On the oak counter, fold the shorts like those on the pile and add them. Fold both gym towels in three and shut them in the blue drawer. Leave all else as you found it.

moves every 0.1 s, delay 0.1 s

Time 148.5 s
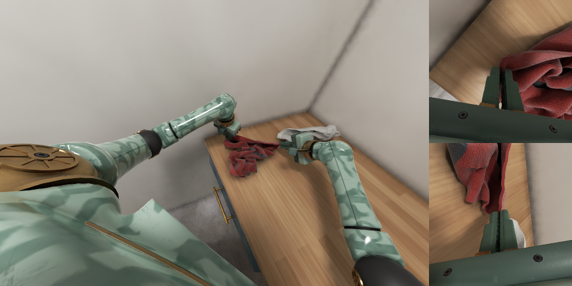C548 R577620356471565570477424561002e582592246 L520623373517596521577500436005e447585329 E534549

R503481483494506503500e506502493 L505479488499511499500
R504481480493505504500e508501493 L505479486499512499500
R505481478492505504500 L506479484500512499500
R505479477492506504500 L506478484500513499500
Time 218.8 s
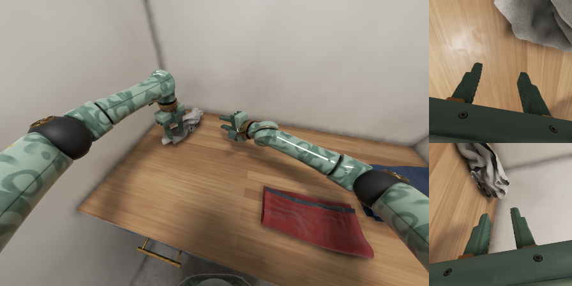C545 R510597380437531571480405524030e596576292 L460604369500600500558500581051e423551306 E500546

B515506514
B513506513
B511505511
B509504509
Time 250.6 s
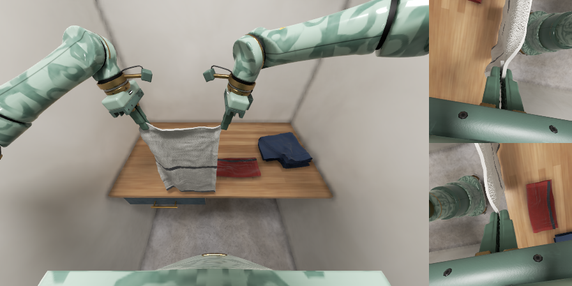C545 R509575343475597500500500600002e580503303 L446574343523597501500501400004e388546291 E500546

R477511471 L476511470
R480514474 L479514474
R486516480 L485515481500501499500
R491518485 L491516486
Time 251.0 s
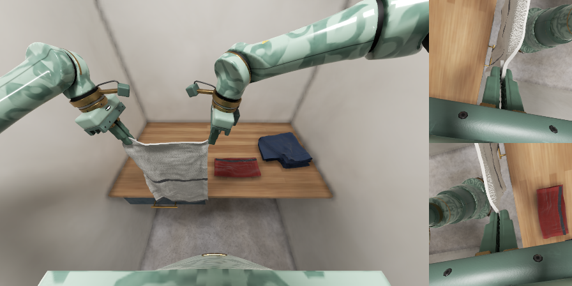C545 R498581330474597500499500600002e574502304 L435580330525597501501500400004e376549276 E500546

R495520490 L494519490e493511485
R496522491 L495522491
R496523493 L496523492
R497523494 L496523494
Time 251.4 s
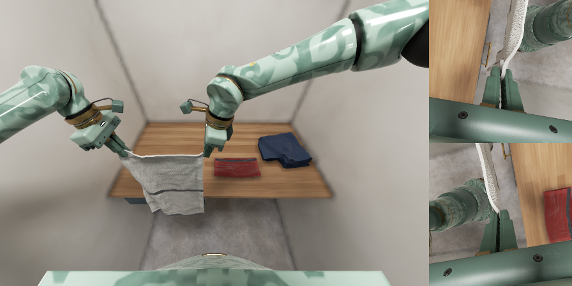C545 R495590326474597500499500600002e571505306 L432588325525597500500500400004e373553270 E500546

R498524495 L497523495
R499524497 L498523496500500500500
R500523498 L499523498
R500521499 L500522499
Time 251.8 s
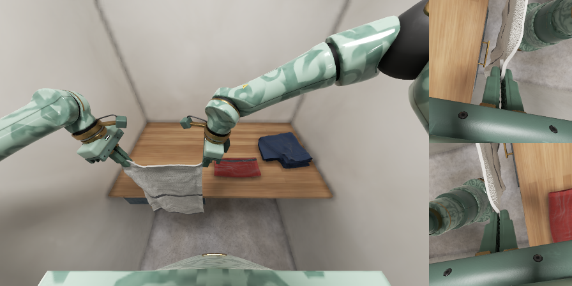C545 R494600324474597499499500600002e568510308 L431598324526597500500500400004e373557267 E500546

R500513499 L500513499
L500504499
hold
hold
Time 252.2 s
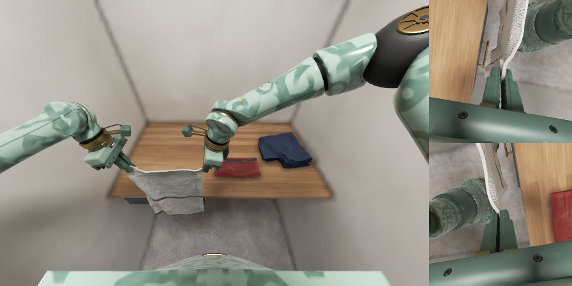C545 R494605324474597500499500600002e568512309 L431603324526597500500500400004e373558266 E500546

R500500500
L500500500
R500503500e498501499 L500503500e500503500
R501507500e499505500 L500507499e500507500
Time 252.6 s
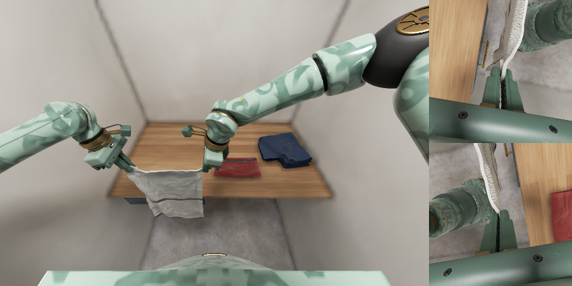C545 R494605324474597500499500600002e567512309 L431603324526597500500500400004e373558266 E500546

R501511499e501512501 L500511499e499511500
R501515499e502517501 L500515500e499514500
R500520500e501521502 L500519500e499518501
R500523500e500523502 L500522500e499520500
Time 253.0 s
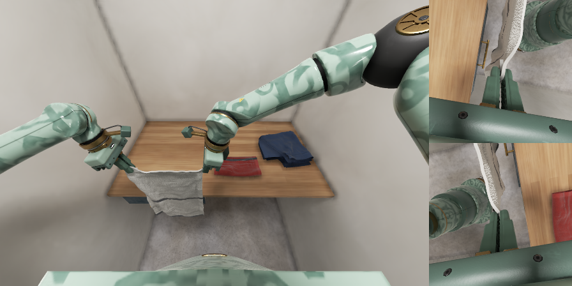C545 R494605323474597500499500600002e567514309 L431604323526597500500500400004e373559266 E500546

R500526500e500526503 L500527499e499522500
R500525500e501525503 L500526499e499523500
R500524500e501525503 L500524499e499523501
R501521500e501522502 L500521500e499521501
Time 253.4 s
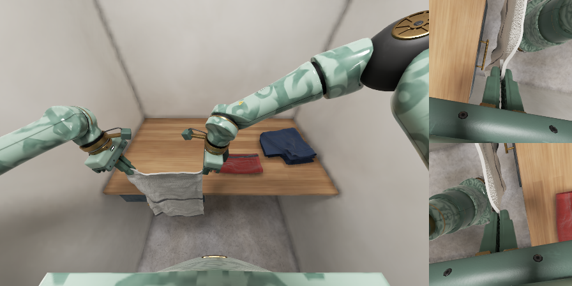C545 R494607322474597499499500600002e568514309 L431605322526597500500500400004e372558265 E500546

R501521499e502522502 L500521500e499521501
R500521499e502523503 L500521500e499521501
R500522499e501523503 L500522499e499521501
R500523500e501523503 L500522499e499522501
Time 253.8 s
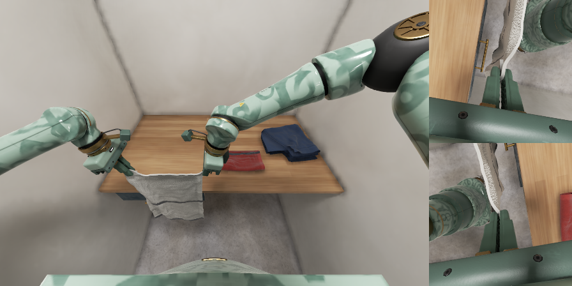C545 R494607321474597500499500600002e568515309 L431605321526597500500500400004e372558264 E500546

R501523500e501524504 L500522500e499522502
R501523500e501524504 L500523500e499522502
R501523500e501524504 L501524500e499522502
R500521500e501523504 L500521499e499521502
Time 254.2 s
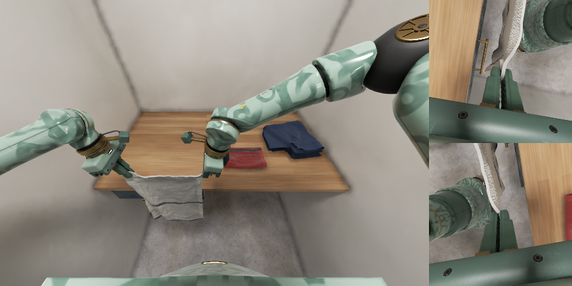C545 R494607319474597500499500600002e568514308 L431605319526597500500500400004e371557263 E500546

R500521499e501524505 L500521499e499521501
R500519499e501521504 L500518500e499519501
R500518500e501519504 L500518500e499518502
R500519500e501521504 L500519500e498519502
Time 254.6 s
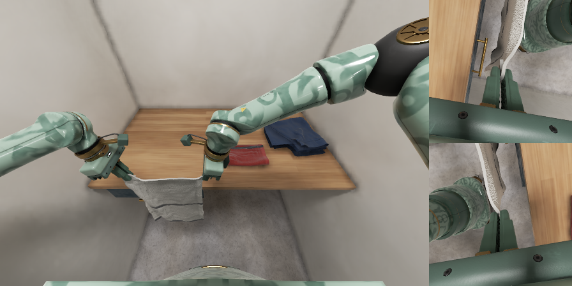C545 R494607317474597500499500600002e569516308 L431605317526597500500500400004e371557261 E500546

R501523499e502525506 L500523499e498521502
R501523499e502525506 L500523499e498522502
R500523500e502525506 L500522500499501500500e498522502
R500522500e502525506 L500522500e499521502
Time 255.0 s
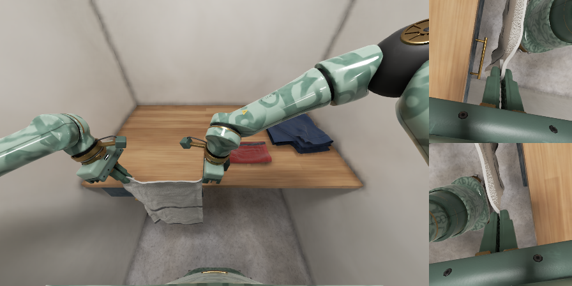C545 R494607314474597499499500600002e570516308 L431605314526597500500500400004e370556259 E500546

R500519500e502522506 L500519500500500500500e498518501
R500518499e502521506 L500518499e498517501
R501519499e502522506 L500518499e498518501
R501518500e503523506 L500519499e498518501
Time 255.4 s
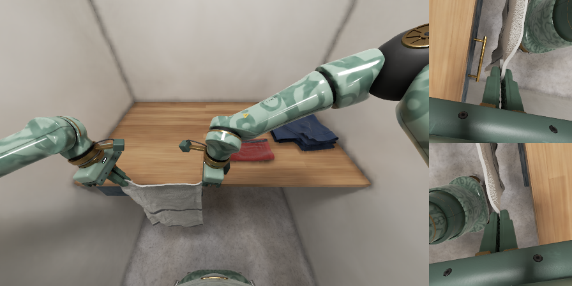C545 R494607311474597499499500600002e571518307 L431605311526597500500500400004e369556256 E500546

R500518500e504525507 L500519499e498518502
R500517499e506528508 L500516499e498518502
R500514499e508530508 L500513500e498516502
R501509500e508525506 L500509500e498511501
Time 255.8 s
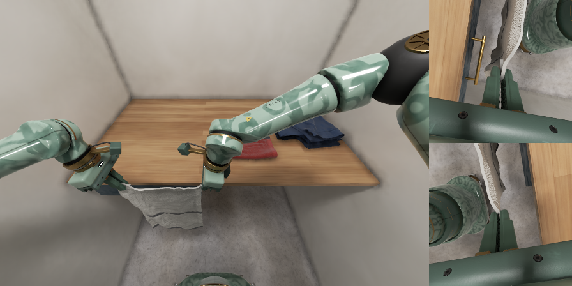C545 R494606308474597499499500600002e572518307 L431604308526597500500500400004e369554254 E500546

Re506518504 Le499506501
R500501499
L500500499
hold
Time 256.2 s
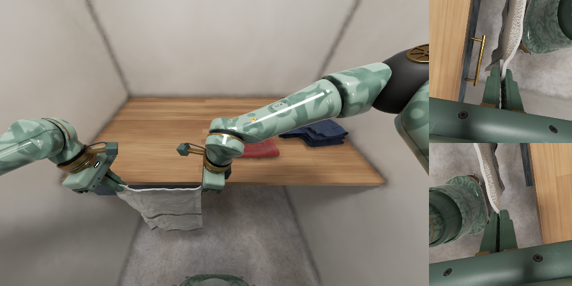C545 R494604306474597500499500600002e575522307 L431602306526597500500500400004e368553252 E500546

hold
hold
hold
hold
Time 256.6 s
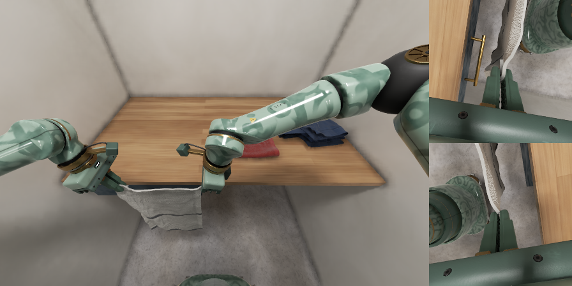C545 R494604306474597499499500600002e575522307 L431603306526597500500500400004e368553252 E500546

hold
hold
hold
hold
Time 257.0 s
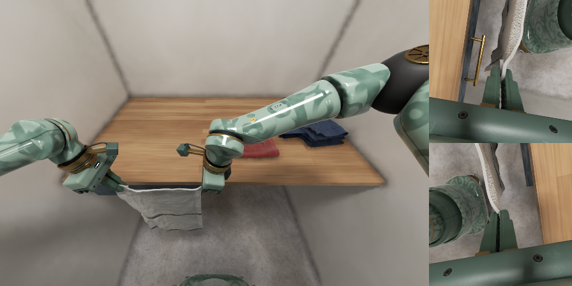C545 R494604306474597499499500600002e575522307 L431603306526597500500500400004e368553252 E500546

hold
hold
hold
B502500500
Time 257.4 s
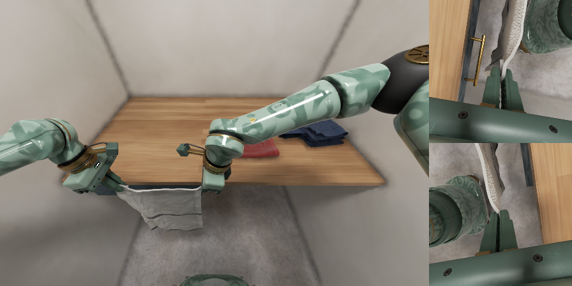C545 R494604306474597499499500600002e575522307 L431603306526597500500500400004e368553252 E500546

B506500500
B510500500
B515500500
B519500500
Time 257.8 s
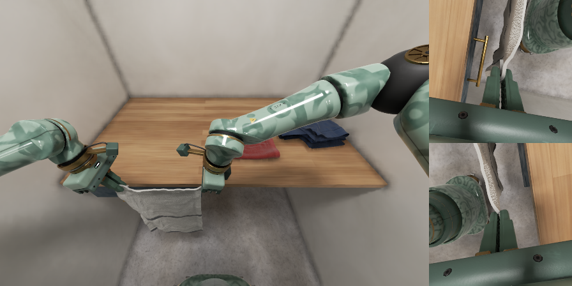C545 R494604306474597499499500600002e575522307 L431603306526597500500500400004e368553253 E500546

B522500499
B524501499
B526501499
B526500500
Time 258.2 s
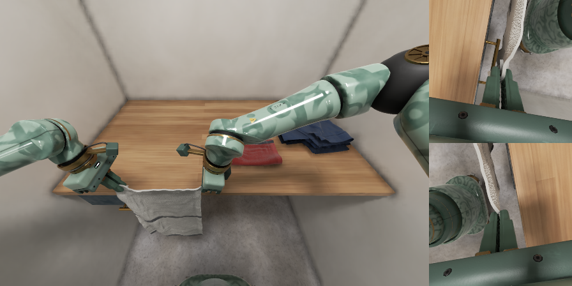C545 R494604306474597499499500600002e575522306 L431603306526597500500500400004e368553251 E500546

B526500500
L501499499 B524500500
B522500499
B518500500
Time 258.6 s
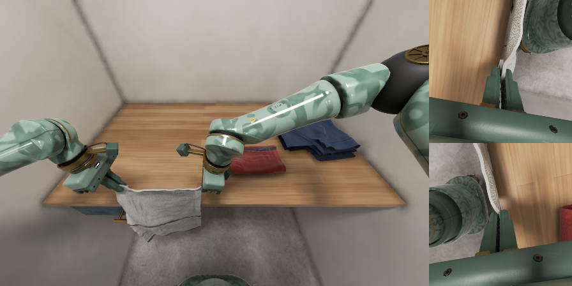C545 R494604306474597499499501600002e575522306 L431603306526597500500500400004e368553251 E500546

B514500500
B510500500
hold
hold
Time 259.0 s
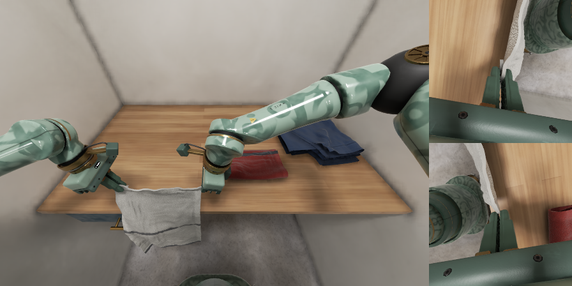C545 R494604306474597499499501600002e575522307 L431603306526597500500500400004e368553252 E500546

hold
hold
hold
hold
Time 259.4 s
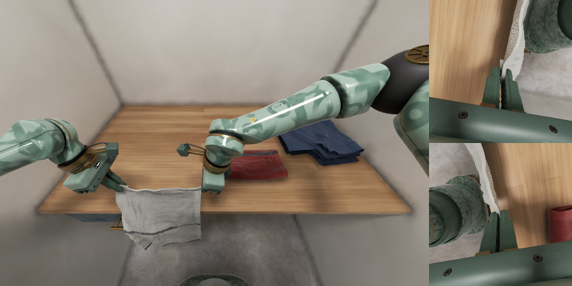C545 R494604306474597499499500600002e575522307 L431603306526597500500500400004e368553252 E500546

hold
R500500508503500500500 L500500508503500500500
R500501517505500500500 L500501517505500500500
R500502523506500500500 L500502522506500500500
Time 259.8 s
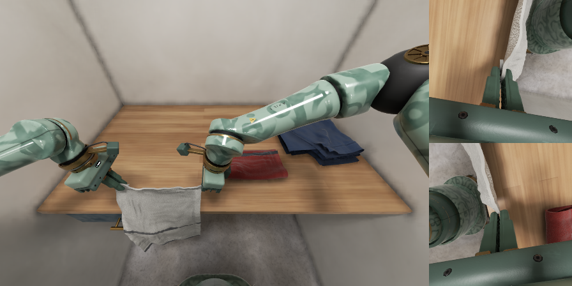C545 R494605310474597503499497600002e575522307 L431603309526597503501503400004e369554254 E500546

R500502523507500500500 L500501523507500500500
R500501525508501500500 L499501525509500500500
R500501527509501500500 L499501527509500500500
R500501529508500500500 L499502529509500500500
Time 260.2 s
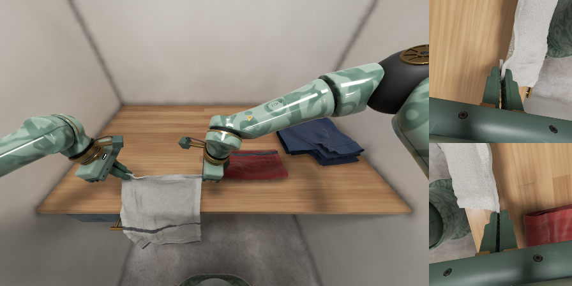C545 R494605319474596511500488599002e574522307 L431604318526596512501512401004e370556256 E500546

R500501532508500500500 L500502532508500501500
R500501534508500500500e494501501 L500501534508500501500
R500501536508500500500e494501501 L500501536509500500500
R500500538508500500500e494502501 L499501538509500500500
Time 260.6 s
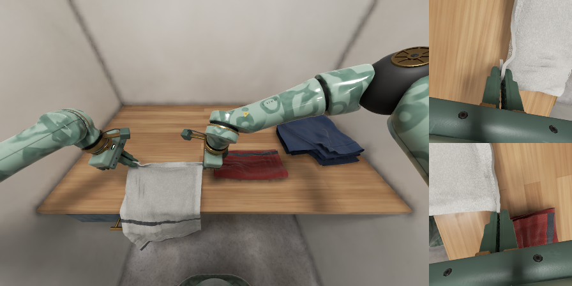C545 R494606334474594523499476597002e572523307 L431604334526594523500524403004e374562263 E500546

R500500540509501500500 L499501540509500500500
R500501541509501501500 L500501541509500500500
R500502542509500501500 L500502541510499500500
R500502541509500500500 L500502541510499500500
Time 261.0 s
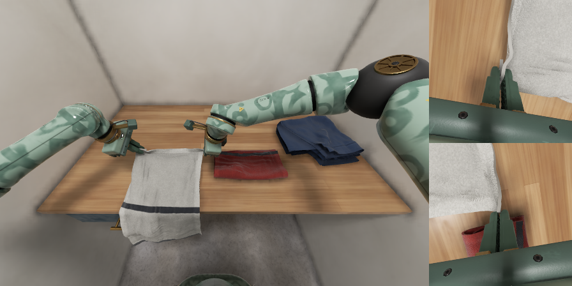C545 R494607352474590534500465594002e569526308 L431606351526590534500535406004e380567270 E500546

R500502540509500500500 L500502540509500500500
R500503538508500500500 L500502538508500500500
R500503537507500500500e489511501 L500503537508499501500
R500503534507500500500e487511501 L500504535508499500500
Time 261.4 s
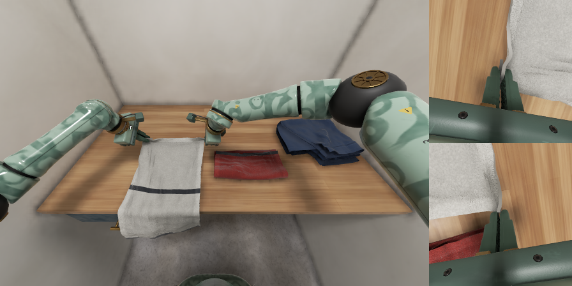C545 R494609366474587542499456590002e566530309 L431607366526587542500544410004e386570276 E500546

R500502533507500500500e488513501 L499503533507500500500
R499502530507500500500e487514501 L499502530507500500500
R500502527506501500500e488513500 L500502527506499500500
R500501525505501501500e488513500 L500501525506499500500
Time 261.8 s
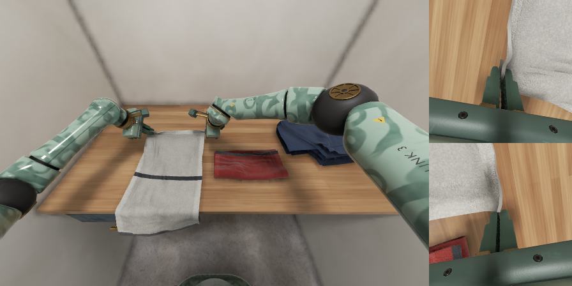C545 R494610381474582551499448585002e559537309 L431608380526582550500552415004e395573283 E500546

R500500523504500501500 L500500522505500500500
R499500521504500500500 L500500521504500500500
R499500519503500500500 L500499519503500500500
R500499511502500500500 L499500511
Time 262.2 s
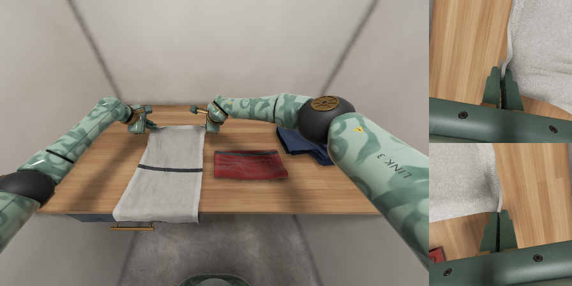C545 R493610390474580554500444583002e554543309 L431609389526580554500556417004e401572289 E500546

L500499504
L500499500501499501500
R500499500
L500499499501500500500
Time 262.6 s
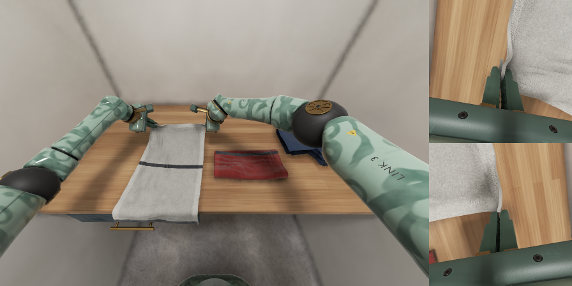C545 R494610391474579555500443582002e553543309 L430609391525579555500557418004e402572289 E500546

hold
hold
hold
hold
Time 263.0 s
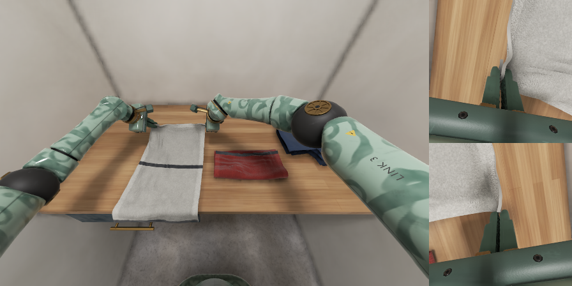C545 R493610391474579555500443582002e553543309 L430609391526579555500557418004e402572289 E500546

hold
hold
hold
hold
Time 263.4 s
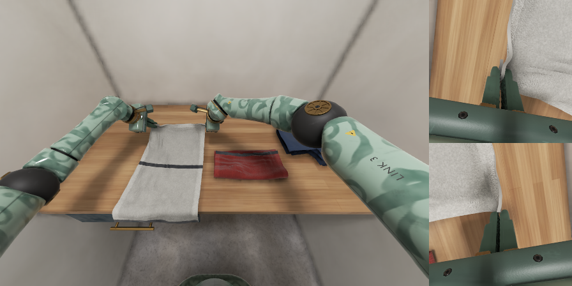C545 R493610391474579555500443582002e553543309 L430609391526579555500557418004e402572289 E500546

hold
hold
hold
hold
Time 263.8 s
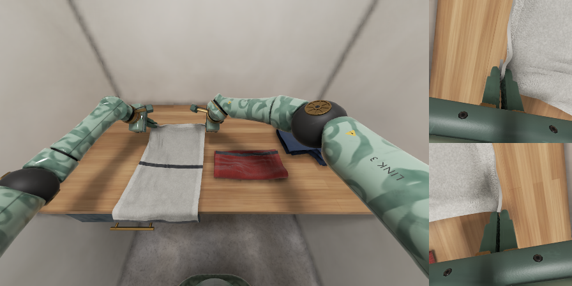C545 R493610391474579555500443582002e553543309 L430609391526579555500557418004e402572289 E500546

hold
hold
hold
hold
